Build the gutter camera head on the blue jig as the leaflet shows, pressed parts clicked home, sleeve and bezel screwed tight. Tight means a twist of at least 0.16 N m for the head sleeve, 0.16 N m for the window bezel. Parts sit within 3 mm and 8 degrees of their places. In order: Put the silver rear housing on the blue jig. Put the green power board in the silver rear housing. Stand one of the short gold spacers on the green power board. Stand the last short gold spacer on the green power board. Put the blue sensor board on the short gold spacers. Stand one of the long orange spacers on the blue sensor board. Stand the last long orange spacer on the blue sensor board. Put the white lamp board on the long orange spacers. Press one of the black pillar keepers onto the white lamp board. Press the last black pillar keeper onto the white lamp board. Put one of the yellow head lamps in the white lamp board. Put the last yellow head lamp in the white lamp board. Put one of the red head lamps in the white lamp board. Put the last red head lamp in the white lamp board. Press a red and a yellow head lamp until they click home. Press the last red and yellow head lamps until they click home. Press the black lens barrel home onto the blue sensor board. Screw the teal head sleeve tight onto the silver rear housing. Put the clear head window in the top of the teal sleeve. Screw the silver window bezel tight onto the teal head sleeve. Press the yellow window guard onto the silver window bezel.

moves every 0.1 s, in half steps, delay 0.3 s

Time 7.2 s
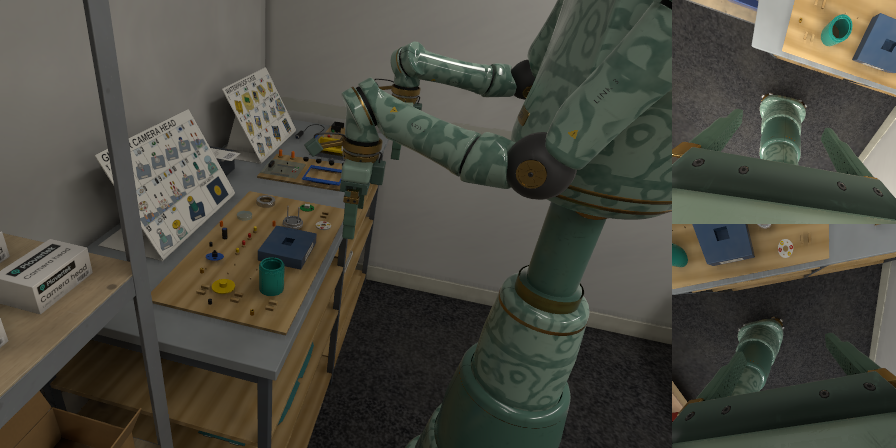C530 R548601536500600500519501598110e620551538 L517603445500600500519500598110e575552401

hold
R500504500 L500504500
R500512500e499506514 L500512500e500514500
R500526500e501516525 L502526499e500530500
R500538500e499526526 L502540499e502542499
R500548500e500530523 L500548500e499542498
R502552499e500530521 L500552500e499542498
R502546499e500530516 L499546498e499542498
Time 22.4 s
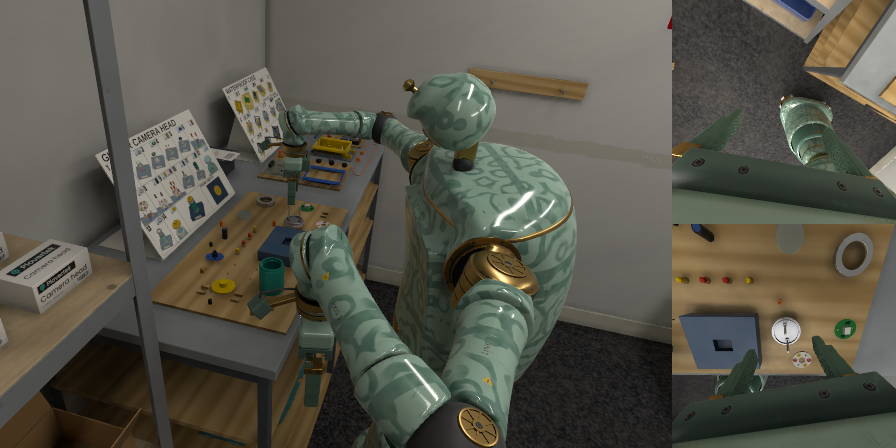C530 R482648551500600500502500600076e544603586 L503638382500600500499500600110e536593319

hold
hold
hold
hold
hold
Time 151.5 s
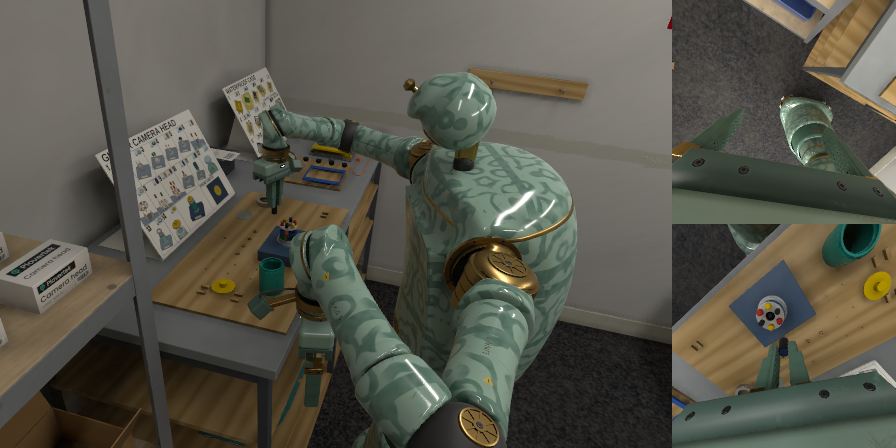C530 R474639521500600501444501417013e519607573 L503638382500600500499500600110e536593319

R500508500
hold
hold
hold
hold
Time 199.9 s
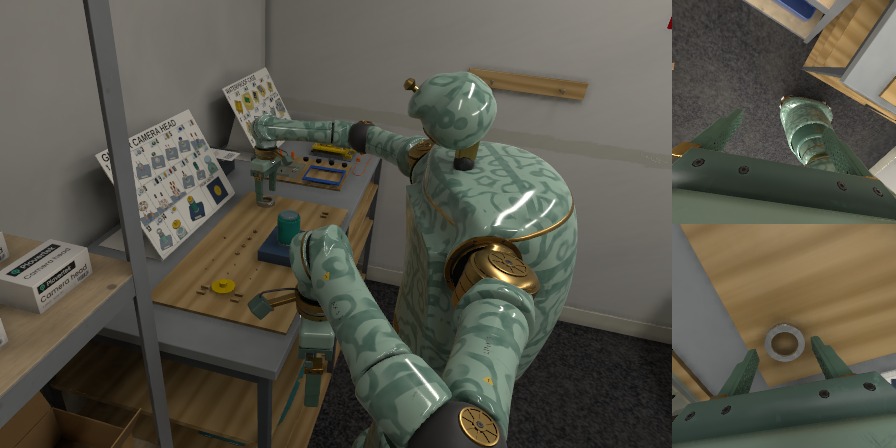C530 R458666586500600500464500407073e530609580 L503638382500600500499500600110e536593319

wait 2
R499506498
R499514498
R500520500
R501522502
R502514499
R502504499
hold
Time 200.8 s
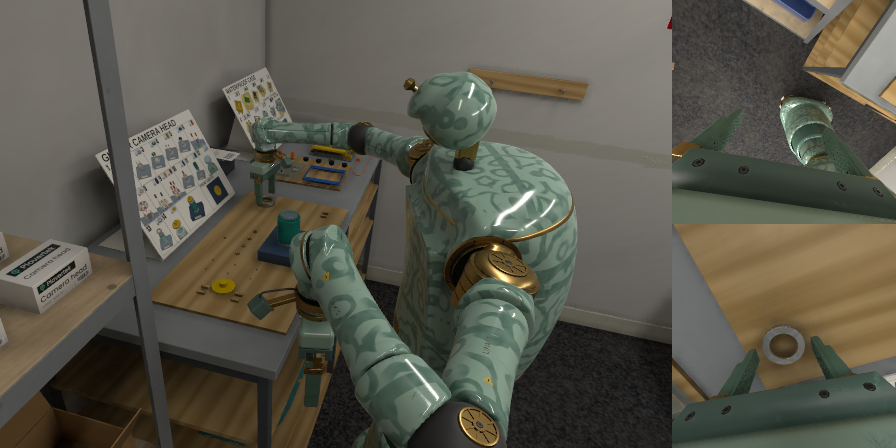C530 R458669586500600500464500407073e530610580 L503638382500600500499500600110e536593319

R500500500500500500475
hold
hold
hold
hold
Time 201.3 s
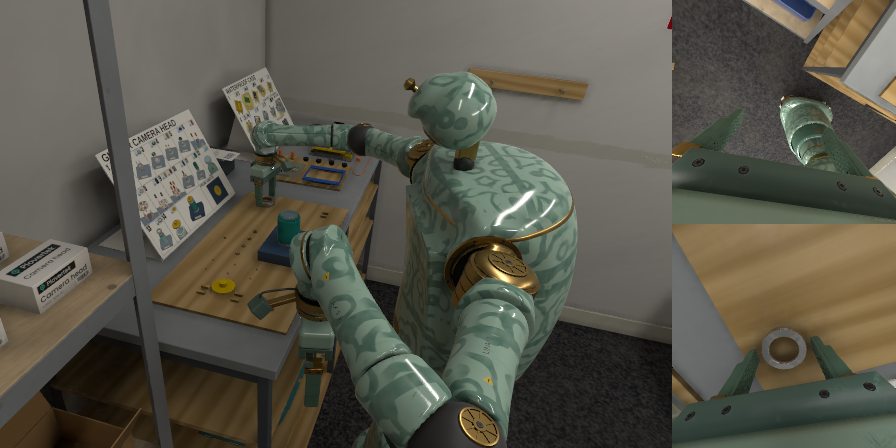C530 R458671586500600500464500407069e530611579 L503638382500600500499500600110e536593319

hold
R502484499
R503470494500496500500
R512458468500478500500
R522452439500458500500
R532448419500446500500
R533448409499440498500
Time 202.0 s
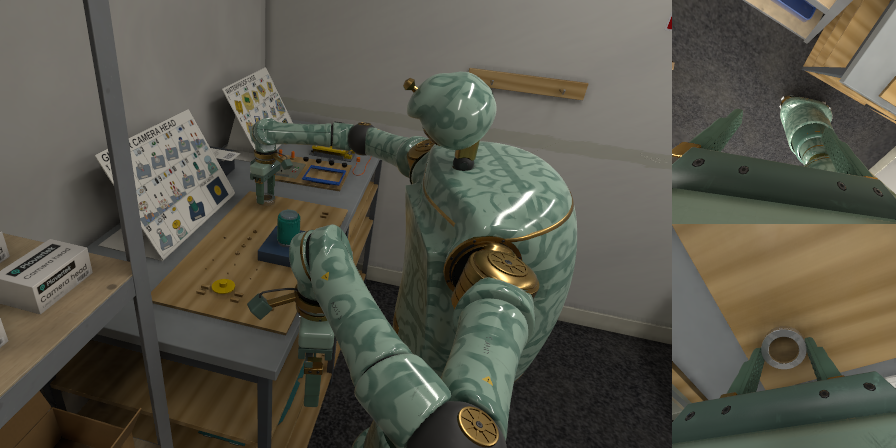C530 R458668586500600500465500406058e530610580 L502638382500600500499500600110e536593319

R534448407499436498500
R533448405499436498500
R535448404498436497500
R534448407498436497500
R534450407499436498500
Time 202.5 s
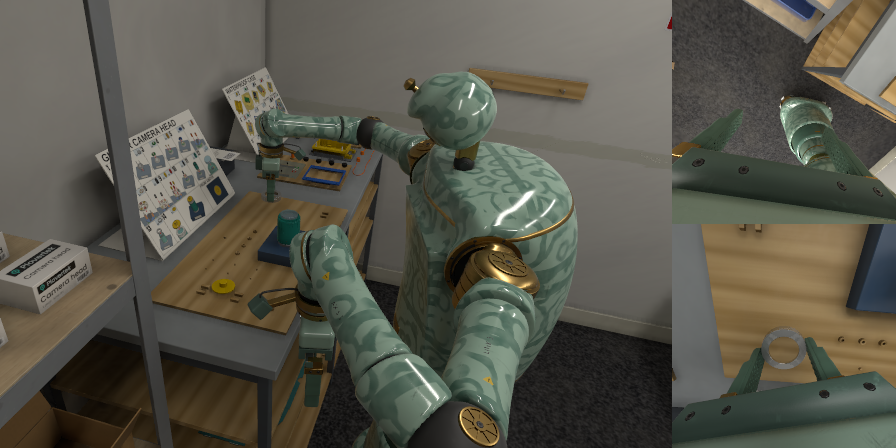C530 R465655565499600501512501401058e536606583 L503638382500600500499500600110e536593319

R533450405499436498500
R535448404499436498500
R533450405499438498500
R531470410499440498500
R530494420499446498500
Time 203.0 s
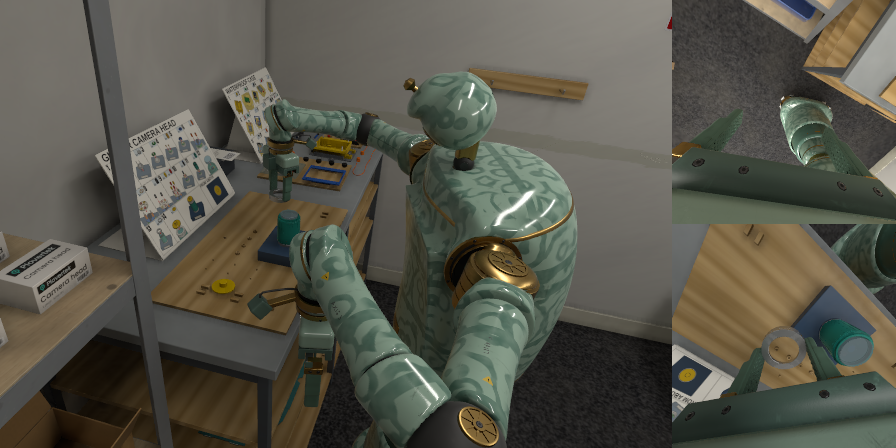C530 R474641541500600501565501424058e532603581 L503638382500600500499500600110e536593319

R519518450499466498500
R509530479497486499500
R502522496
hold
R500500500
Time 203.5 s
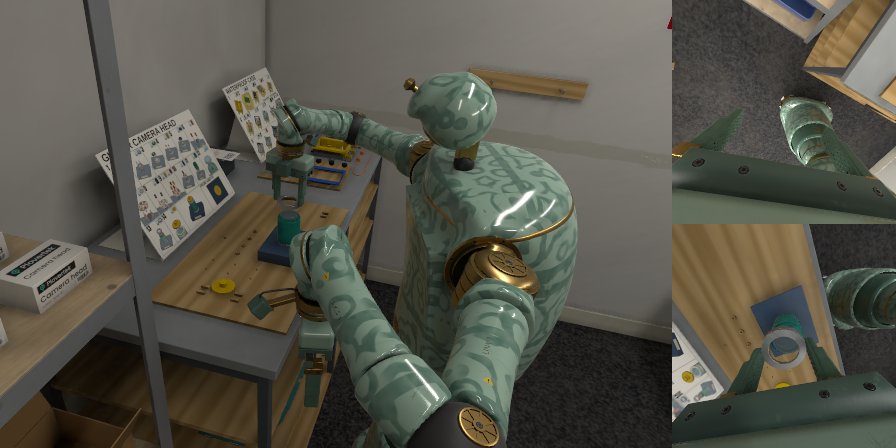C530 R482636520500600501593501463058e522602576 L503638382500600500499500600110e536593319

hold
hold
hold
hold
hold
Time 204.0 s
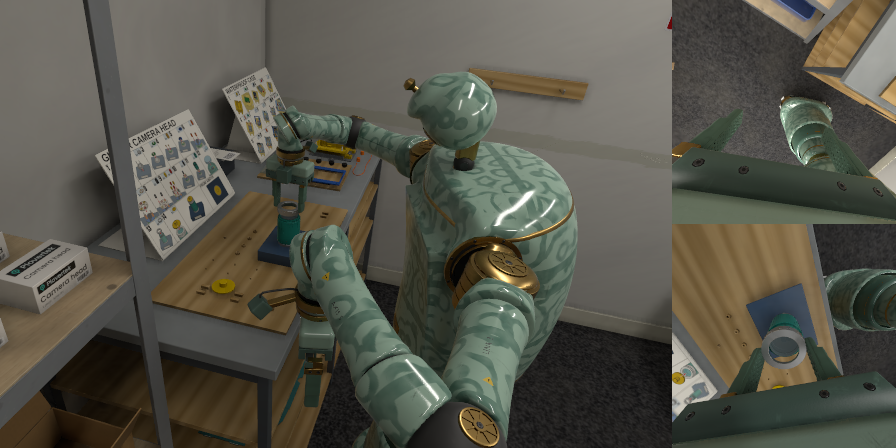C530 R482639519500600500593500464058e523605576 L503638382500600500499500600110e536593319

R502500499
R504504500
R504506500
R503508501
R500508500
R500508500
R502508499
R503508501
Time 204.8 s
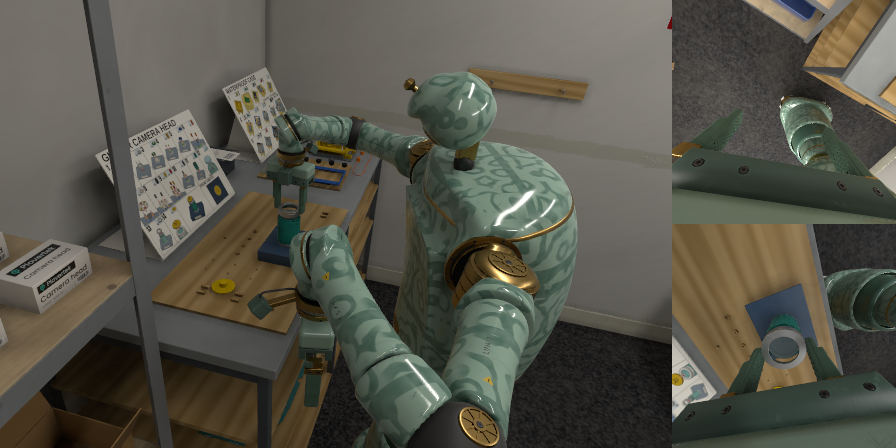C530 R482641519500600500593500464058e523605576 L503638382500600500499500600110e536593319

R501506502
hold
R502502499
hold
hold
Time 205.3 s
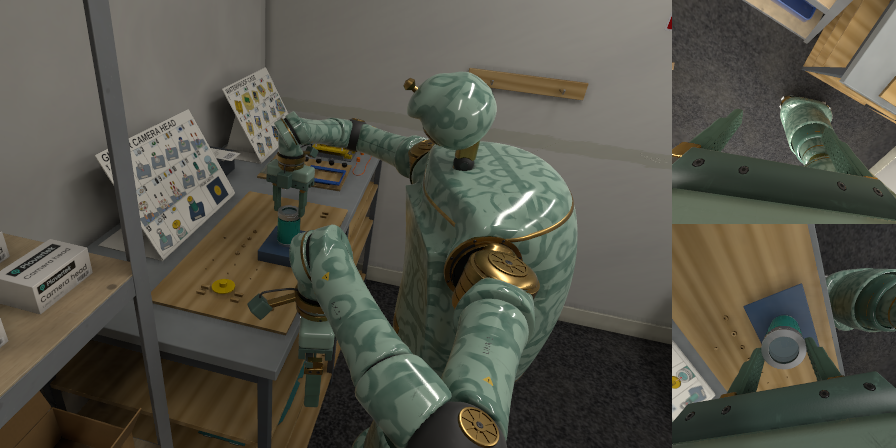C530 R482643519500600500593500464058e523607576 L503638382500600500499500600110e536593319

R501502502500546500500
R501502502500592500500
R501502502500610500500
R503502501500612500500
R503500501500612500500
R502500499500612500500
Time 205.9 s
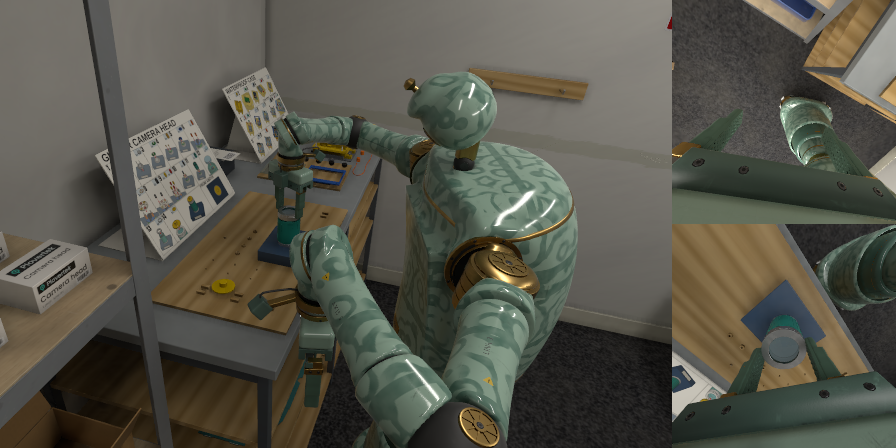C530 R482643519500600501570501429058e523605576 L503638382500600500499500600110e536593319

R502500499500612500500
R502500499500606500500
R502500499500580500500
R502500499500554500500
R502500499500540500500
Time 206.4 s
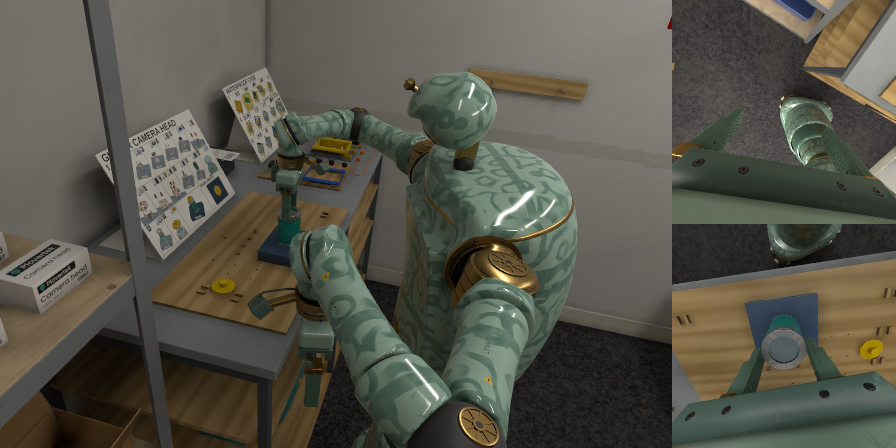C530 R482643519500600501476501403058e524599577 L503638382500600500499500600110e536593319

R502500499500536500500
R502500499500536500500
R500500500500542500500
R500500500500566500500
R502500499500594500500
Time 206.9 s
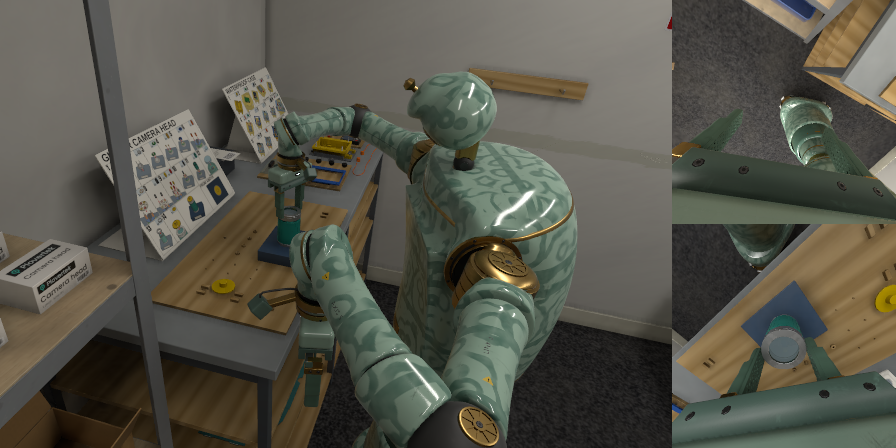C530 R482643519500600501434501425058e524597577 L503638382500600500499500600110e536593319

R502500499501608502500
R502500499501612502500
R500502500500612500500
R500502500500610500500
R500500500501610502500
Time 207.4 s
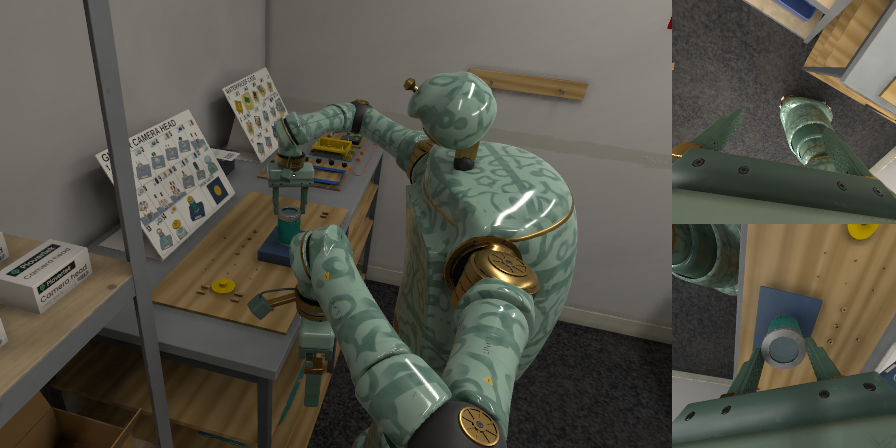C530 R482643519500600501400500491058e525594577 L503638382500600500499500600110e536593319

R500500500501612502500e505476501
R500500500500612500500
R500500500500610500500
R500500500501610502500
R500500500501612502500
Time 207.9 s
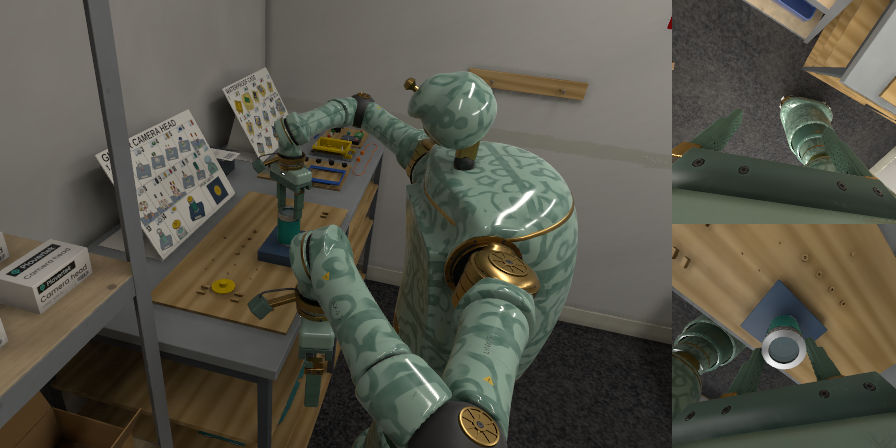C530 R482643519500600500441500581058e526589577 L503638382500600500499500600110e536593319

R501500502502612499500
R501500502502610499500
R501500502502610499500
R503500501503604501500
R503500501502566499500
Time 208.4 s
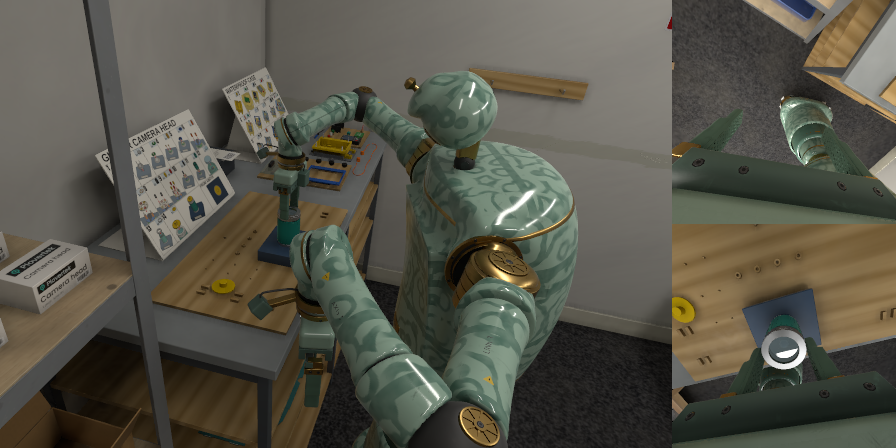C530 R482643519500600500538500592058e526584577 L503638382500600500499500600110e536593319

R503500501502524499500
hold
hold
R501500502499500498510
hold
